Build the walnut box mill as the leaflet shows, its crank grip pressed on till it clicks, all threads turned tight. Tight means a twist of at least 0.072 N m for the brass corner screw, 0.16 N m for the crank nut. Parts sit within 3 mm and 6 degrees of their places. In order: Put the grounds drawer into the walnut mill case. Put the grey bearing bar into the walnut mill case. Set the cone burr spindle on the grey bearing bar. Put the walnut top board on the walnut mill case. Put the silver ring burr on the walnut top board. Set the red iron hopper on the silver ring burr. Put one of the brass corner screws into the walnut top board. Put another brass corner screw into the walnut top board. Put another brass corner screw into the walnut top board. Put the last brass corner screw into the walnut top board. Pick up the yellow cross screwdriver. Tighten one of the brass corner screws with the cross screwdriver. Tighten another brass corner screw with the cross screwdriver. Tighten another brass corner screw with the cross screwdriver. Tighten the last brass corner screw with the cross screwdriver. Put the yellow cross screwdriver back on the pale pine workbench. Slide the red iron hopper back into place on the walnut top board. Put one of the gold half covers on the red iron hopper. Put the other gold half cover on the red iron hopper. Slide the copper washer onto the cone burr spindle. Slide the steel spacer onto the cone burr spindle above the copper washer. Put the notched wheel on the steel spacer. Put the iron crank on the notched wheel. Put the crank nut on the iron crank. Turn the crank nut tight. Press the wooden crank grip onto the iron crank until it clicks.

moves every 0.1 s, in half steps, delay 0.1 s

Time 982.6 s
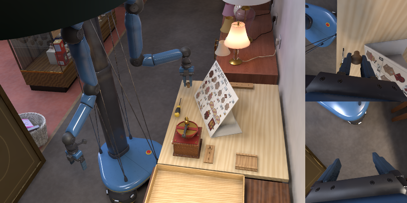C538 R351854564500600500584500446094e386750619 L532800674504597475598491480029e450750690

L491438414493500494500
L491442410493500494500
L489446407493502496500
L487450407492502498500
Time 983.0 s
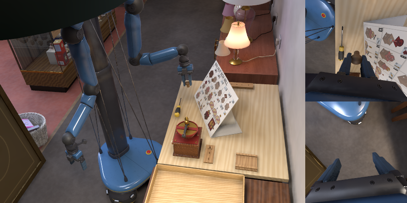C538 R351854564500600500584500446094e386750619 L530787655508595471597486480029e450750692

L488454405492502498500
L489454401492502498500
L489458401492502500500
L489460401493502502500
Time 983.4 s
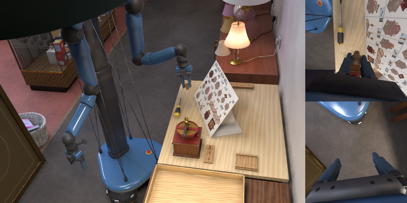C538 R351854564500600500584500446094e386750619 L527776634509594467596483479029e457750691

L487462401495502503500
L486464398495502503500
L486468398
L486470398499502504500
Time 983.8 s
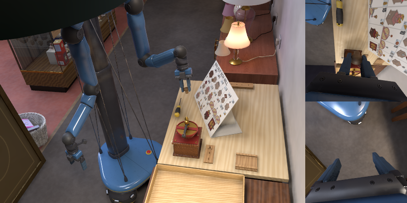C538 R351854564500600500584500446094e386750619 L524768612508593464596484479029e467749682

L485470400499502504500
L485472400501502504500
L485474400503502505500
L486476398503502505500
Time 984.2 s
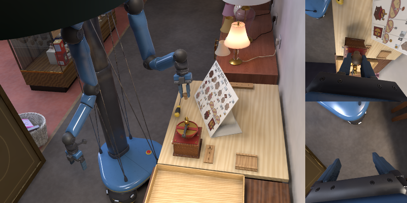C538 R351854564500600500584500446094e386750619 L520762590504594465597488477029e477745666

L486480398503502505500
L485482400505502506500
L485484400505502504500
L485488400505502504500
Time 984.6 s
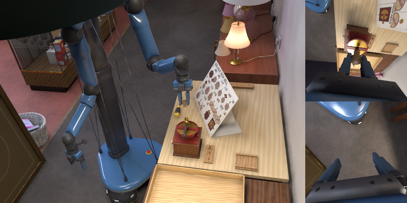C538 R351854564500600500584500446094e386750619 L517758567500595469597492475029e482737648

L483492399507502504500
L485498400507502504500
L486510402507502504500
L487522407508502502500
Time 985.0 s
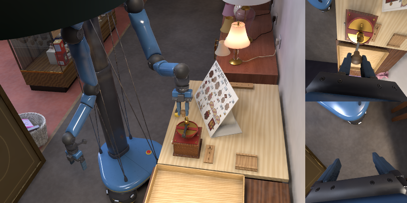C538 R351854564500600500584500446094e386750619 L514758545496597475596497473029e485722630

L489538428508502502500
L494554455508500502500
L497552480504500501500
L501538496
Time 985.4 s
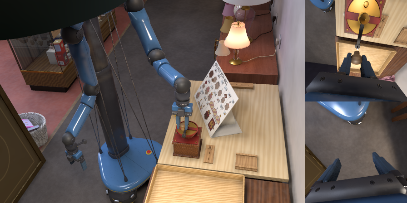C538 R351854563500600500584500446094e386750619 L511767533494598481596500473029e486710619

L503522503
hold
hold
hold
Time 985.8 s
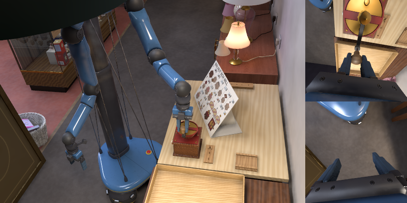C538 R351854564500600500584500446094e386750619 L512770533495598481596500473029e486710619

hold
L502504501
L502506501
L502508501
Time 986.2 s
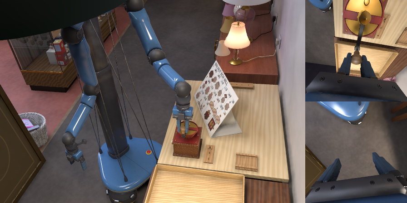C538 R351854564500600500584500446094e386750619 L512770533494598481596500473029e487710619

L500510500
L500512500
L499512502
L499512502
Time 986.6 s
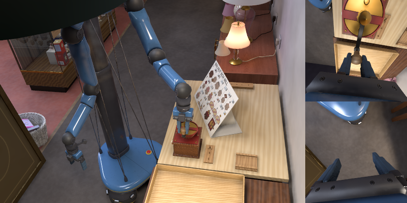C538 R351854564500600500584500446094e386750619 L512773533494598481596500473029e487710619

L500512500
L500512500
L499510502
L499506502
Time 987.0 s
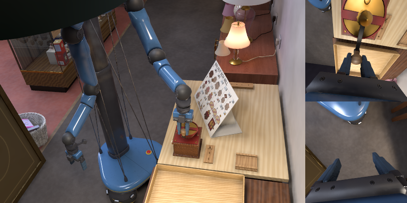C538 R351854564500600500584500446094e386750619 L512775534494598481596500473029e487710619

hold
hold
L500508500
L499516502
L501518502
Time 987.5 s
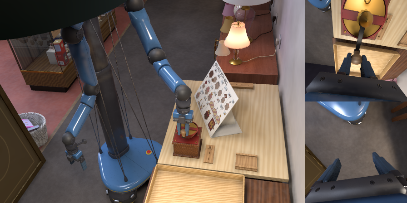C538 R351854564500600500584500446094e386750619 L512776533495598480596500473029e487709619

L501522504
L501524504
L501528504
L500530506
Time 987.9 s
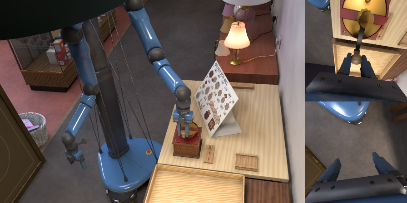C538 R350854564500600500584500446094e386750619 L512777533495598480596499472029e487708618

L500530506
L502532509
hold
hold
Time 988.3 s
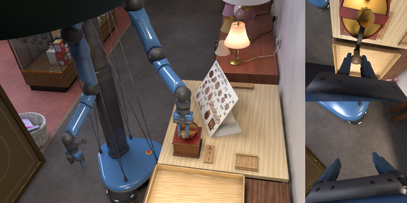C538 R350854564500600500584500446094e386750619 L512777533495598479596499472029e487708618

hold
L501522511
L499514510
L500508508
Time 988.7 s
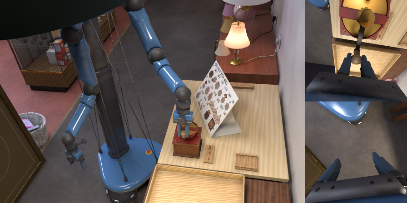C538 R351854564500600500584500446094e386750619 L512777533495598479596499472029e487709619

L500502508
hold
L500506506
hold
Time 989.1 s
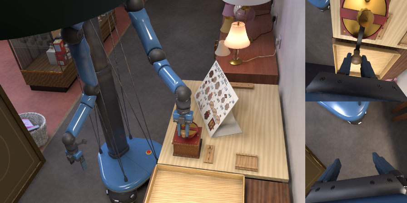C538 R351854564500600500584500446094e386750619 L512776533495598480596500472029e487709619

hold
L501498504495500503500
L503490503486498504500
L503488503484498504500
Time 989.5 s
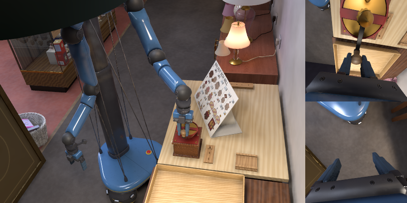C538 R351854564500600500584500446094e386750619 L512775533493597475596500473029e487714622

L501488502484498504500
L501490502489500503500
L499492502491500502500
hold
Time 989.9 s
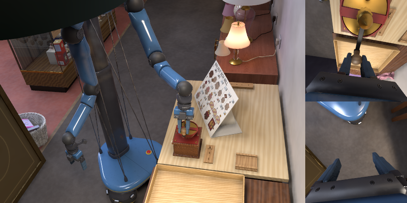C538 R351854564500600500584500446094e386750619 L513773534492594466596499474029e486719627

hold
L500500500
hold
L500500500
L499504498504500499500
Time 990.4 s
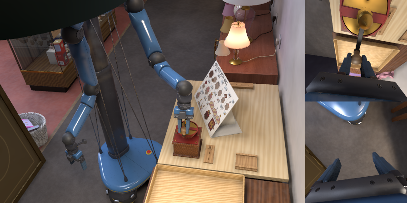C538 R351854564500600500584500446094e386750619 L513773534492594466596499474029e486720627

L499508498509500498500
L499510498509500498500
L500508500507500498515
hold
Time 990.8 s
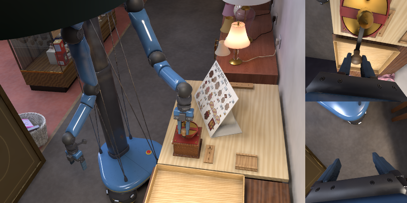C538 R351854564500600500584500446094e386750619 L513774533493596472596499473029e486716624

hold
hold
hold
hold
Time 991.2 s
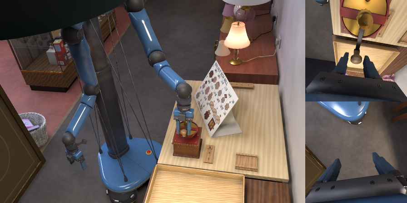C538 R351854564500600500584500446094e386750619 L513774534493596472596499473044e486716624

L500500500
L500488500
L500474500500500500516
L498460501
L491450508
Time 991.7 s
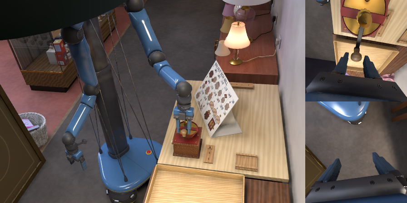C538 R351854564500600500584500446094e386750619 L513770533493596472596499474044e486716624

L466454530
L439468551
L424482563
L420492567
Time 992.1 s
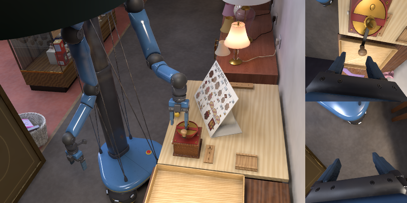C538 R351854564500600500584500446094e386750619 L504761541493596472596499474060e480727632

L420500569
L422506567
L431510559
L442510550
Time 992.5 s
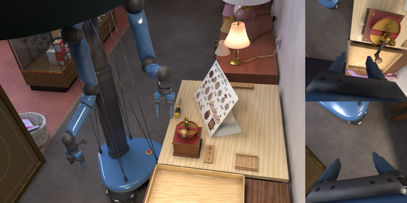C538 R351854564500600500584500446094e386750619 L487761556493596472596499474060e471737645

L458508536
L472506523
L487504511
hold
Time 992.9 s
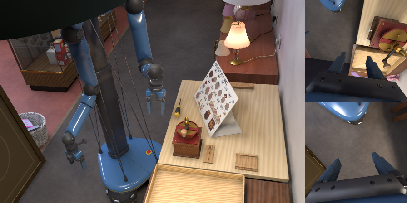C538 R351854564500600500584500446094e386750619 L479762563493596472596499474060e468741650

hold
hold
L520500497505482504476
L541498495510462509500
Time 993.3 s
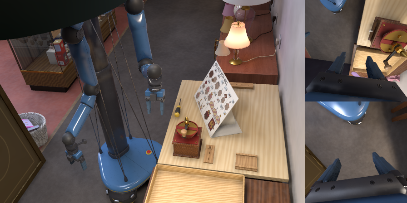C538 R351854564500600500584500446094e386750619 L479762563493596472597500475060e468740649

L558498494513444512500
L565500492515432513500
L567500490515426513500
L565500492516424511500
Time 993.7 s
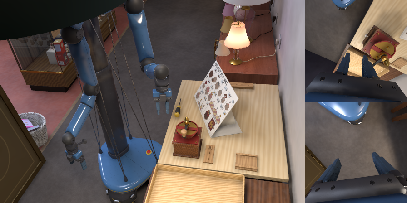C538 R351854564500600500584500446094e386750619 L492762561495598480597509521036e474735642

L562500493516424509500
L560500492515424506500
L564502494515424504500
L564506494513426504500
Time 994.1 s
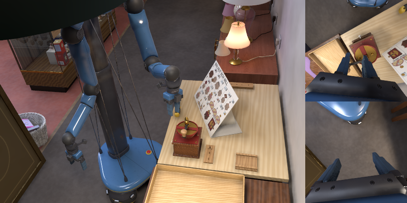C538 R351854564500600500584500446094e386750619 L506762559498599490569509572036e481728635

L559510492510436501500
L548512493508450500500
L530516496506466500500
L515518500502480499500
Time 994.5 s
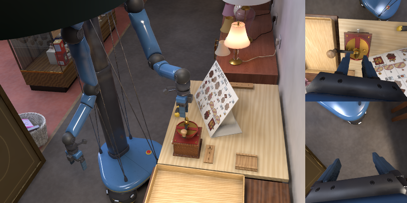C538 R351854564500600500584500446094e386750619 L518764558499600497531503595036e487722630

L504512501
hold
hold
L500518500500500500500
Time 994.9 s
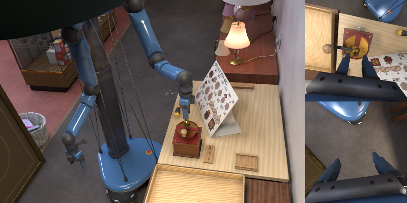C538 R351854564500600500584500446094e386750619 L519766558500600498525502597036e487722630

L500536500
L500544500
L500542500
L500534500
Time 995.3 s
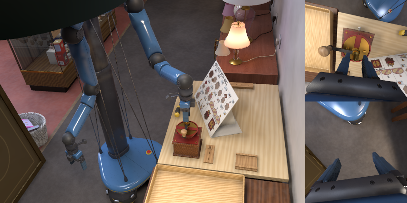C538 R351854564500600500584500446094e386750619 L519773558499600498525502597036e486723631

L500524500
L499512502
hold
hold
